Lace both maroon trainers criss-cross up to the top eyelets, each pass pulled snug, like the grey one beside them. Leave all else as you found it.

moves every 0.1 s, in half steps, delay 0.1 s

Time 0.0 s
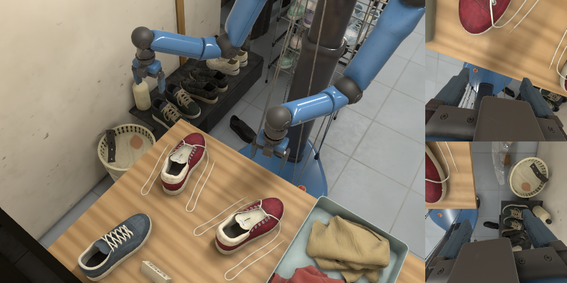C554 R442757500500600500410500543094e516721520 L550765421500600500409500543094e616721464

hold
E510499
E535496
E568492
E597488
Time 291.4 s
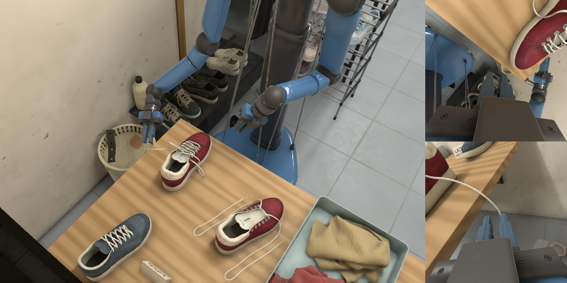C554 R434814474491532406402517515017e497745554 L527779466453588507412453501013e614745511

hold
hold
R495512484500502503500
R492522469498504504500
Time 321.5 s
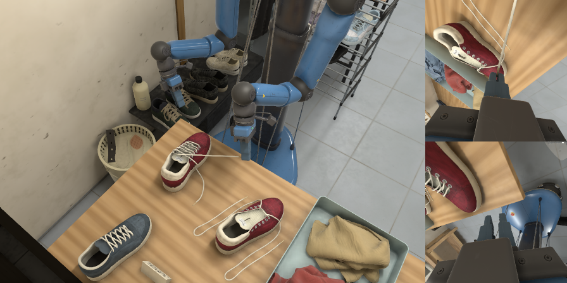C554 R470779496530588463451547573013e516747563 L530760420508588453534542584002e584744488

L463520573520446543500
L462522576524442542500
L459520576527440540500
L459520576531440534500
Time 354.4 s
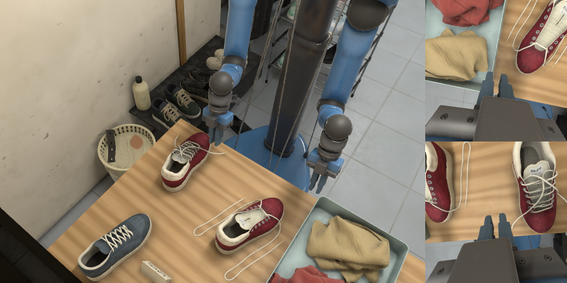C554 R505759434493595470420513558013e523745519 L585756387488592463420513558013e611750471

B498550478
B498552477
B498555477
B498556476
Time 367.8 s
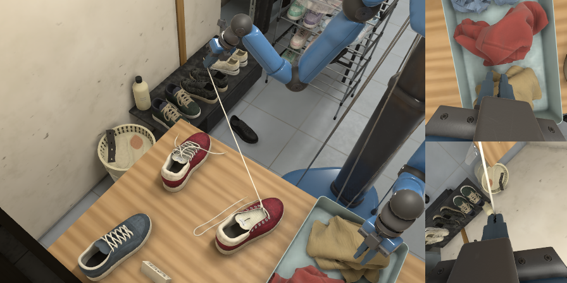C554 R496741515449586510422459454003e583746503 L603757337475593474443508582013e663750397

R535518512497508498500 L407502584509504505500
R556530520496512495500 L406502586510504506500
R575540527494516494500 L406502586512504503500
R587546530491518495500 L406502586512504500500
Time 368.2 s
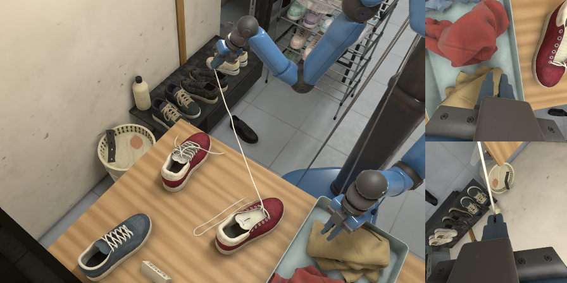C554 R507747519453587511417460462003e594749502 L582758355472594481445501583013e655748398

R591548532491520495500 L406502586512504500500
R585546530494518494500 L406502586513504498500
R572540527494516494500 L404502585512504496500
R551528519495512497500 L404504585511504493500
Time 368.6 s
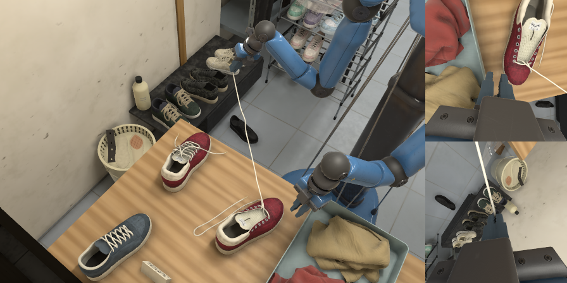C554 R524756525457589512412461474003e608751500 L564758372474596489447495585013e646745399

R530518511497508498500 L404506585512504488500
R513508506 L408520582511504486500
R503502502 L415538575508502486500
L431560563506502487500
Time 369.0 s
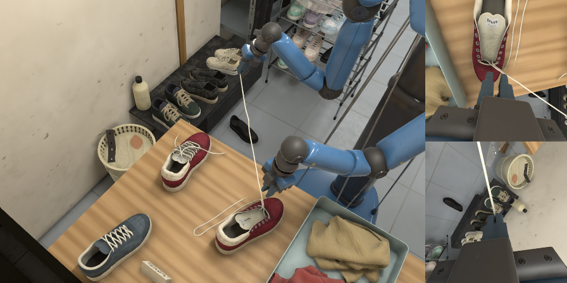C554 R530759527459590512410461480003e616752498 L544762390483598497448494585013e628737402

L447576550505502489500
L463590534503500490500
L472598523502500489500
L477596519502500489500
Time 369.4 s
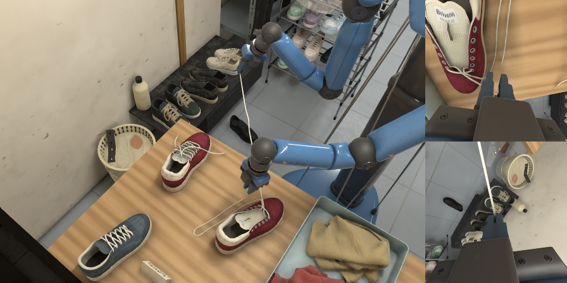C554 R530759527459590512410461480003e616752498 L534780400493600499448497586013e618730406

L479586515502500492500
R500500500 L484568511501500494500
L490546508
L495524504500500500500
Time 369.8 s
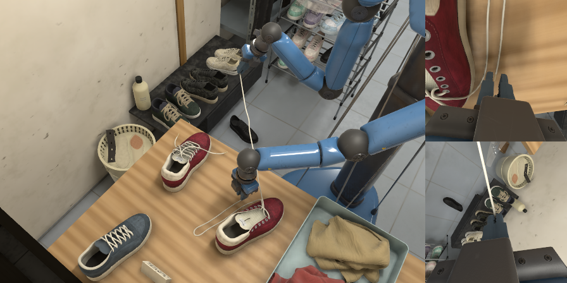C554 R530759527459590512410462480003e616752498 L529797403500600500448500586013e608721407

L500508500500500500500
hold
hold
L498500499
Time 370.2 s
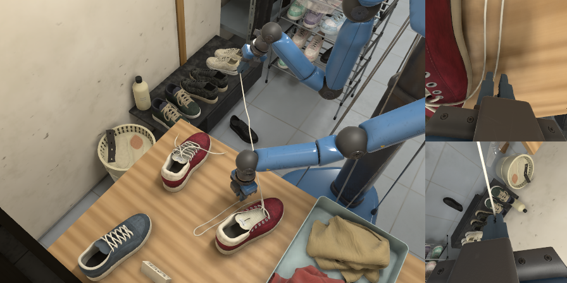C554 R530759527459590512410461480003e616752498 L529799403500600500448500586013e606718407

hold
hold
hold
hold
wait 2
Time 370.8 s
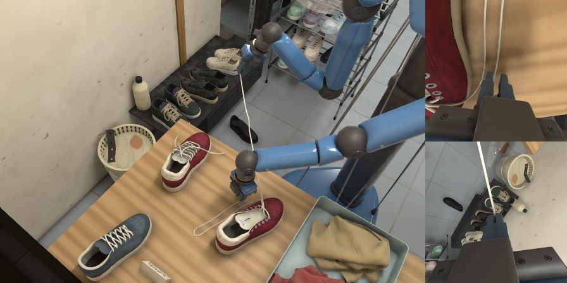C554 R530759527459590512410461480003e616752498 L529799403500600500448500586013e606717407

hold
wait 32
L501512498500498500500
L501526498500496500500
L501528498
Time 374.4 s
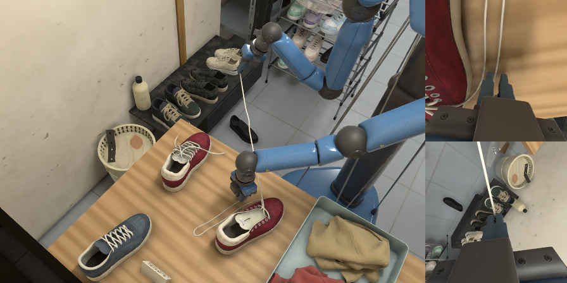C554 R530759527459590512410461480003e616752498 L529802403500600500447500585013e604715407

L501524498
L500518500500500504500
L500514500
hold
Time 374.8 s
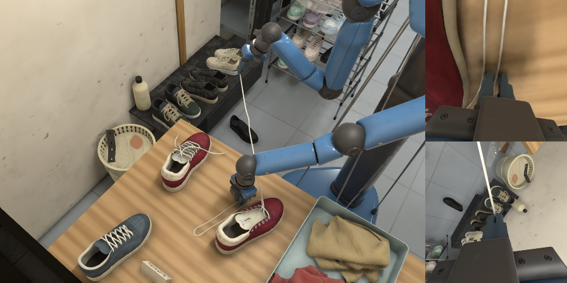C554 R530759527459590512410462480003e616752498 L529806403498600500447499585013e602713407

hold
hold
L499500502500500500487
hold
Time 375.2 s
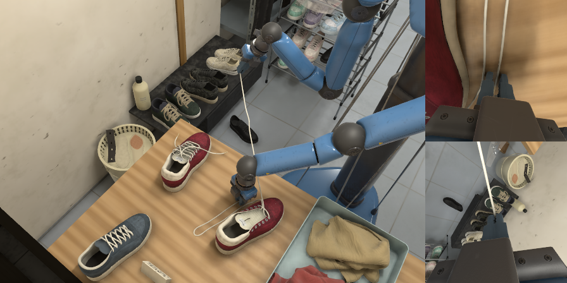C554 R530759527459590512410461480003e616752498 L529807403498600500447499585014e602712407

hold
L500500500
hold
hold
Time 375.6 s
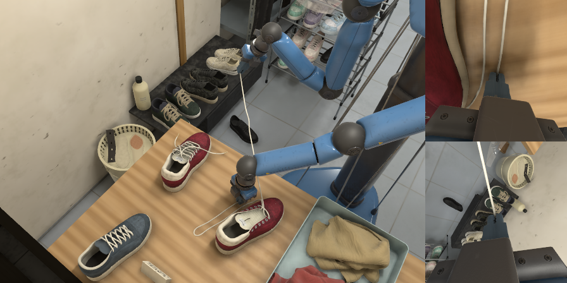C554 R530759527459590512410461480003e616752498 L529807403498600500447499585003e602712407

L500496500
L500490500499500497500
L500478500500500496500
L500462500
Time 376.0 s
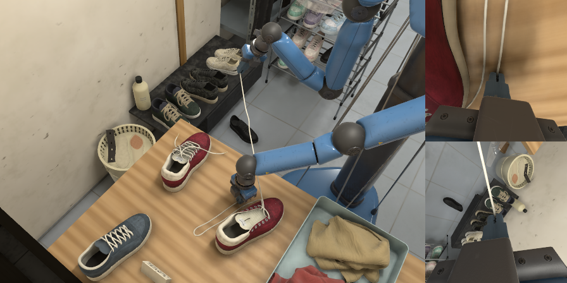C554 R530759527459590512410461480003e616752498 L529805403499600500447500585003e602712407

L503468499
L503484499
hold
hold
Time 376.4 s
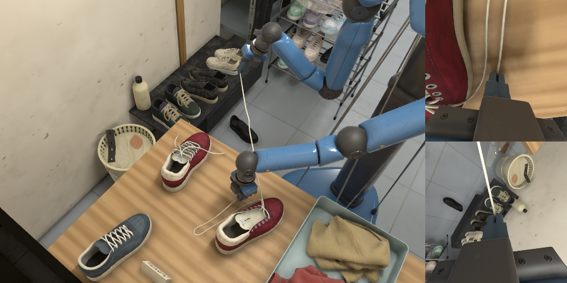C554 R530759527459590512410461480003e616752498 L529800403500600500447500585003e606717407

hold
hold
hold
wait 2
L500494500
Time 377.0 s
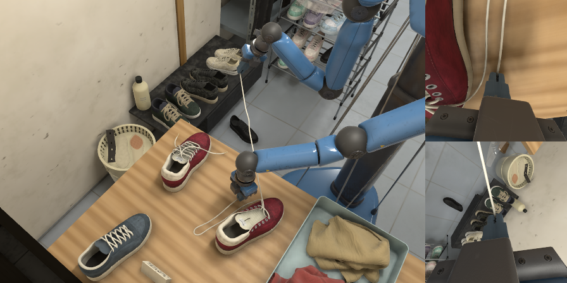C554 R530759527459590512410461480003e616752498 L529800403500600500447500585003e605717407

L500462500500498500500
L504424500500496500500
L508396498499496502500
L513384494500496504500
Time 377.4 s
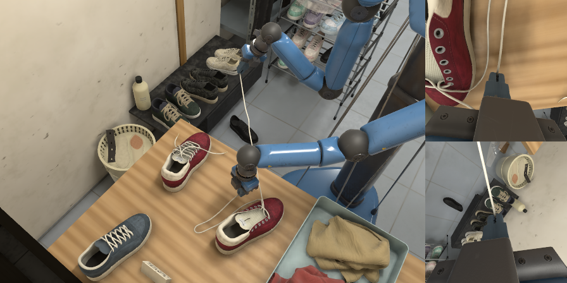C554 R530759527459590512410462480003e616752498 L530788403499600500445500584003e609721407

L521386489500498512500
L526392483499502518500
L534400479496506526500
L540404473495510532500
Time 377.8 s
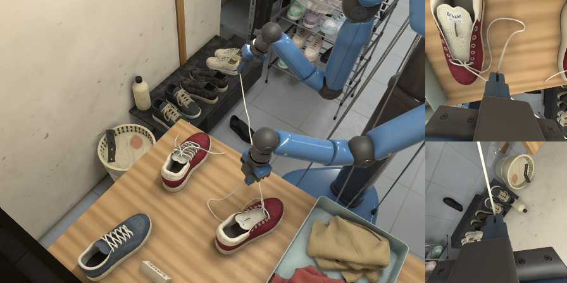C554 R530759527459590512410462480003e616752498 L534764400487599499446494584003e616728406

L548406464490512536500
L557408453486516538500
L565418439481520535500
L572432427475522527500
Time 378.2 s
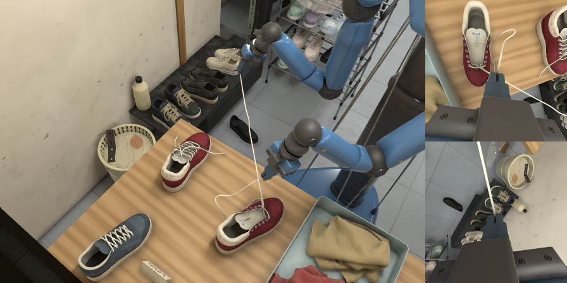C554 R530759527459590512410461480003e616752498 L547741389457590493460488591003e633740403

L575450415468522518500
L576466406466522510500
L578478402465522500500
L577488399464522494500
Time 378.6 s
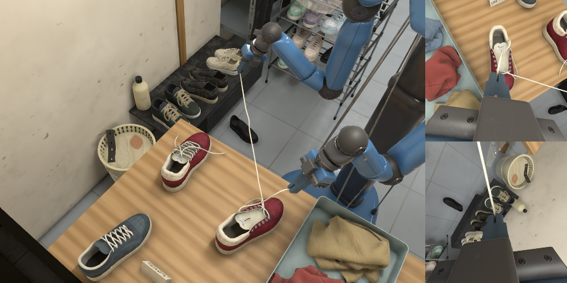C554 R530759527459590512410461480003e616752498 L564733370447583481477508597003e644745399

L578492398464520490500
L582496400463520487500
L585498402464520483500
L589500404466520479500
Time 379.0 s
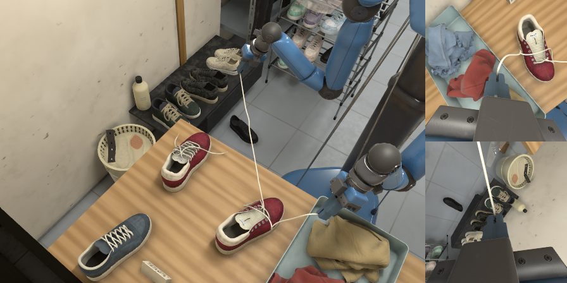C554 R530759527459590512410461480003e616752498 L579732351450581469493532594003e651747396

L591502408468520476500
L593506412470518472500
R493496496502498501500 L594508414472518469500
R479488492502496501500 L597512416475518468500
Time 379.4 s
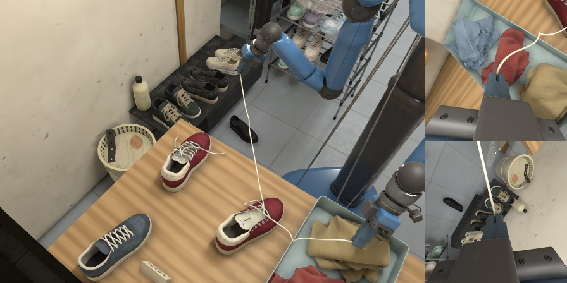C554 R530759527459590512410461480003e616752498 L599732332459580457514552584003e658748392

R462480486503492502500 L603516419477518465500
R449472481505488503500 L602516424481520463500
R439468477505486503500 L602518424486520461500
R436466475505486503500 L604518425489518461500
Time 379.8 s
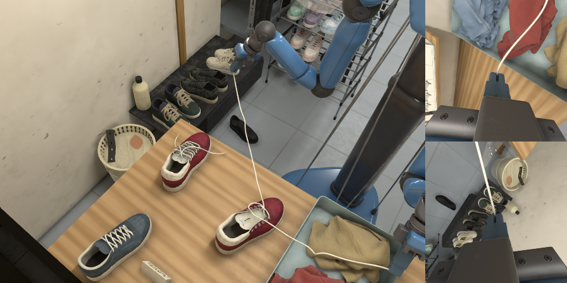C554 R521754524456589512412461472003e609751500 L621735315473582450540557572003e663748389

R434464474507486504500 L603518427491518462500
R436464475507486504500 L598518431494520464500
R437466476504486505500 L587516438496516467500
R439466477504486505500 L569512451499510478500
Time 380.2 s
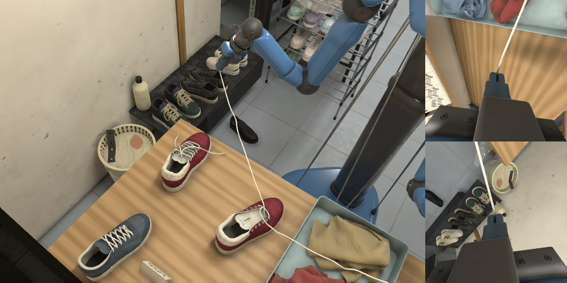C554 R504746517452587511418460460003e591748502 L644740298490585448566545560003e668747382

R447470480504488505500 L551508463500506488500
R462480486502492504500 L536504471500502496500
R476488493 L524502480502500501500
R490494497502498501500 L512500491502500501500
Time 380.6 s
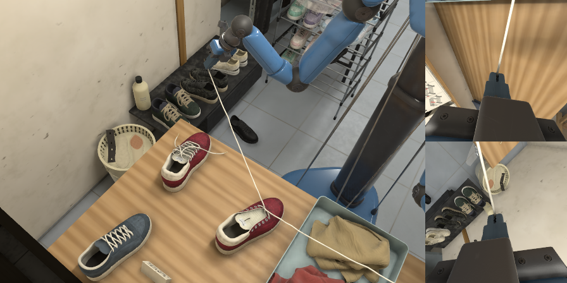C554 R496741514450586509421459454003e583746502 L652741292492586449570541559003e670746379

L504498498
hold
hold
hold
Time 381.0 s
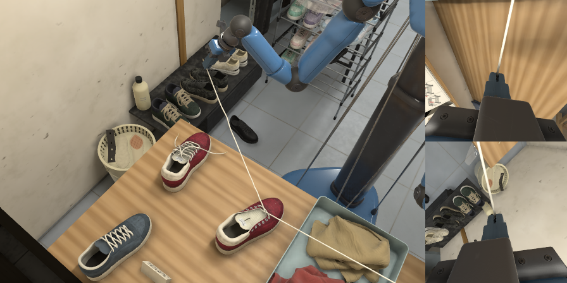C554 R495741514449586510422459453003e582746502 L653741291492586450570541559003e670745378

hold
R502498501
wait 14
R499500478490508501500 L480500506502492508500
R498502452480518502500 L457502514504482516500
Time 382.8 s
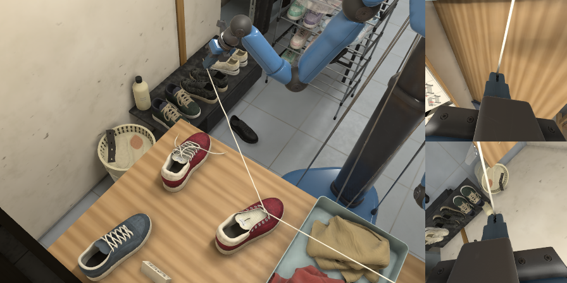C554 R495741512449586508421458456003e582746502 L652741292491586450567542561003e670745378

R499502425469530500500 L430502523508472526500
R502504401458540500500 L409502531513462536500
R512504388453544500500 L402504546515456542500
R530504385453546497500 L403506563516454543500
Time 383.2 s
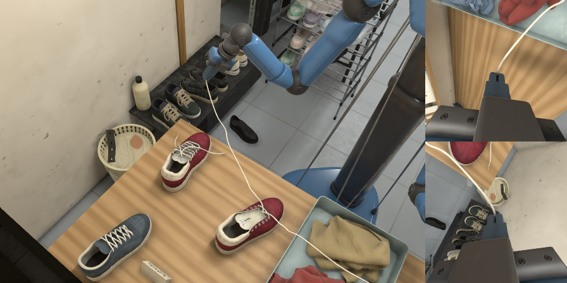C554 R495742495450587500414450488003e582746498 L636742297484587453542549576003e666745379

R549504389452546494500 L411504577519456542500
R559504395453546493500 L419504587520456540500
R566504399455546489500 L428504592521456539500
R570506400457544486500 L430506596525458536500
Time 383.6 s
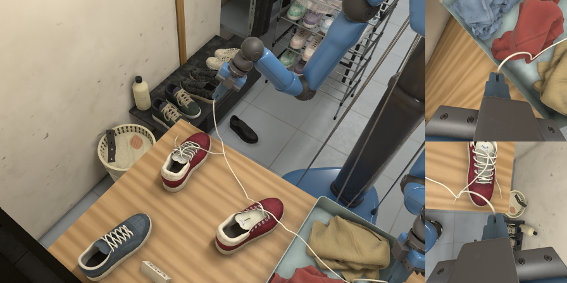C554 R506743471451586487416458535003e589748493 L617743315473586457498544590003e663747387

R570510400458546484500 L432510597529458534500
R569516402459548480500 L436518597534458532500
R564524406460552473500 L444532597541460529500
R560532412465554469500 L452546595547462524500
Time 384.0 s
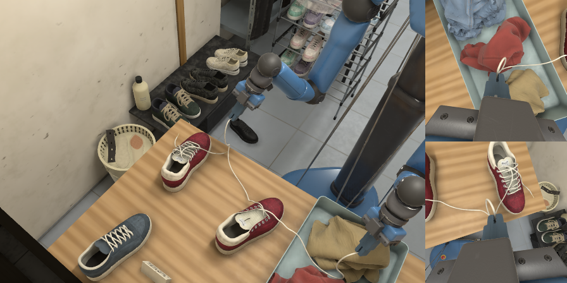C554 R521745449456587477432485572003e597750490 L602746336464587467460518590003e663750396

R555538421470558465500 L464562590555464517500
R550546425473562463500 L474576585560464513500
R545552429479566461500 L484588577566466507500
R540556433485568463500 L490594571568468504500
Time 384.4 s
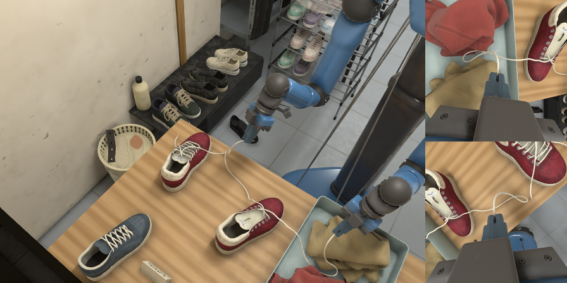C554 R533755432468592475472516595003e600750487 L595761355459591493437477574003e668751403

R535556435491572469500 L495588562564468502500
R528556435497576475500 L497576555557470499500
R518550439502576485500 L498554538542478497500
R510544441507574497500 L500534523527486498500
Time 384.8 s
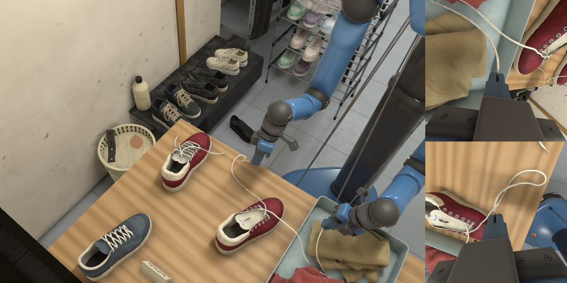C554 R540767417478596486530520593003e599748480 L593779368457587525423450541003e673752407

R501540440507572511500 L500516512513494498500
R496540441508570521500
R493536442506564532500 L500500500
R491532445503556537500
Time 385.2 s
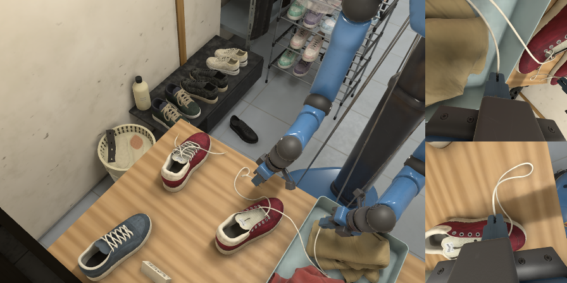C554 R540777404466594508572521566003e597745468 L593782371457585530421448533003e674752407

R493526458499540532500
R496518472497524524500
R498508487497512512500
hold
